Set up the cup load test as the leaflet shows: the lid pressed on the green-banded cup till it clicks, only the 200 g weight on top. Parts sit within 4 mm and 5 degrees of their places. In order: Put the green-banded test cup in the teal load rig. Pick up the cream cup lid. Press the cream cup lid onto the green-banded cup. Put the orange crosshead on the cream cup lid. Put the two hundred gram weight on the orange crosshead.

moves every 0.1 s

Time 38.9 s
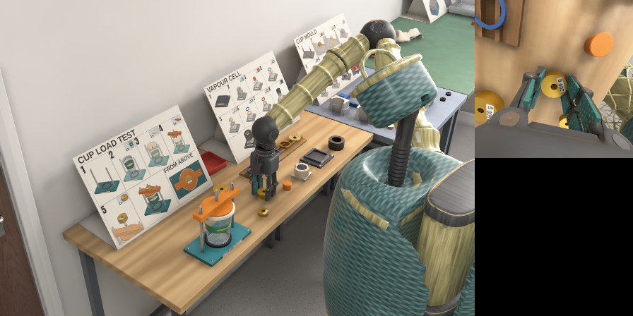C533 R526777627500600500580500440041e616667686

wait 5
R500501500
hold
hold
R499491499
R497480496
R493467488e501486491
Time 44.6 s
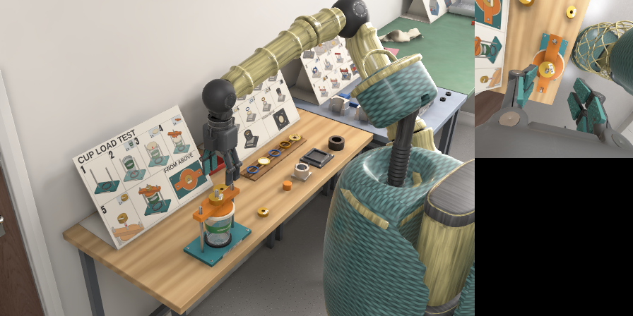C533 R496714564500600500580500440068e584635642

R528481479e517486493
R523489483e513490494
R515493488e508494497
R506497495
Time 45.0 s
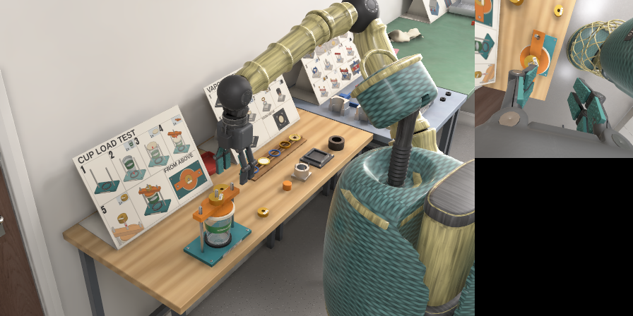C533 R505710558500600500580501440068e590630640

hold
R500500500
hold
hold
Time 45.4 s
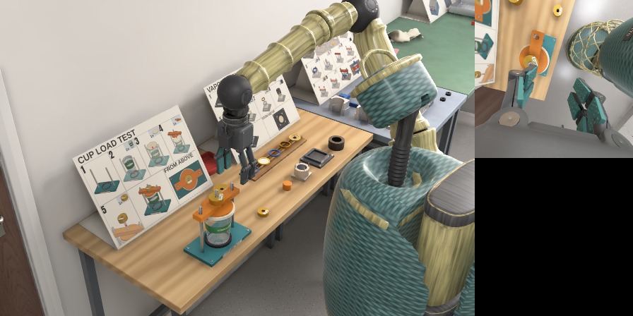C533 R505710558500600500580500440068e590630640

hold
hold
hold
hold
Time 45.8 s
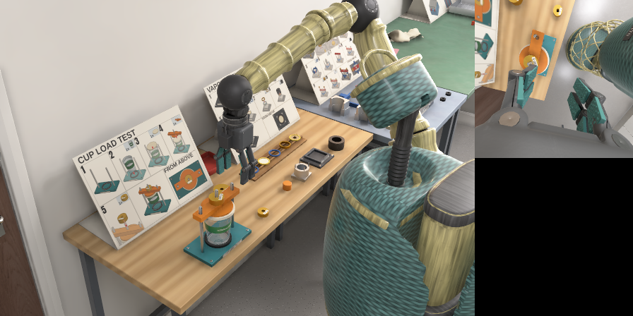C533 R505710558500600500580500440068e590630640

hold
hold
hold
hold
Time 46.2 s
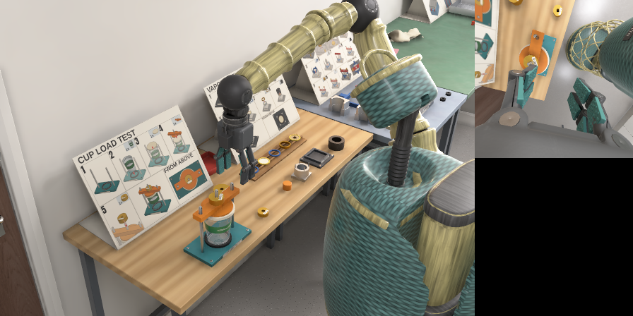C533 R505710558500600500580500440068e590630640

done
